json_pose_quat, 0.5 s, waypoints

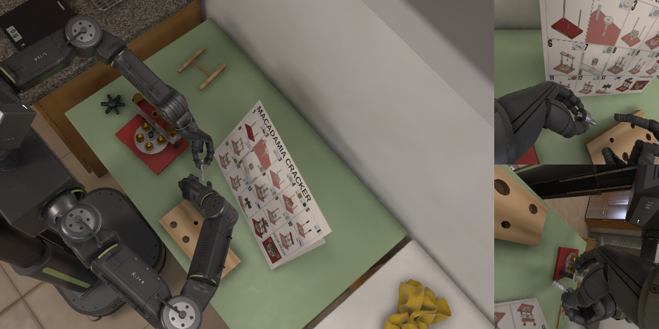R 380 -247 155, 58 41 -71, -66 74 -11, 44, tips 13 11 104, 20 67 106, 5 68 106, -8 34 55, -18 32 50. L 433 -203 145, -53 -62 -57, -80 14 58, 21, tips 14 -21 105, 21 -54 105, 5 -54 105, -9 -36 47, -18 -35 42. Base. Camera 155 -612 1550, 25 21 -94, 74 -67 4
{"right": {"position": [0.380, -0.247, 0.155], "rotation": [0.373, -0.348, 0.855, 0.086], "gripper": 0.044, "thumb": [0.013, 0.011, 0.104], "index": [0.020, 0.067, 0.106], "middle": [0.005, 0.068, 0.106], "ring": [-0.008, 0.034, 0.055], "little": [-0.018, 0.032, 0.050]}, "left": {"position": [0.433, -0.203, 0.145], "rotation": [0.461, 0.654, -0.600, 0.018], "gripper": 0.021, "thumb": [0.014, -0.021, 0.105], "index": [0.021, -0.054, 0.105], "middle": [0.005, -0.054, 0.105], "ring": [-0.009, -0.036, 0.047], "little": [-0.018, -0.035, 0.042]}, "base": [0.000, 0.000, 0.000]}

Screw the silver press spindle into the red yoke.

{"right": {"thumb": [0.012, 0.011, 0.104], "ring": [-0.009, 0.034, 0.054]}, "left": {"position": [0.437, -0.173, 0.187], "rotation": [0.347, 0.762, -0.546, -0.022], "gripper": 0.006, "thumb": [0.016, -0.040, 0.100], "index": [0.018, -0.044, 0.102], "middle": [0.005, -0.045, 0.101], "ring": [-0.009, -0.036, 0.046]}}
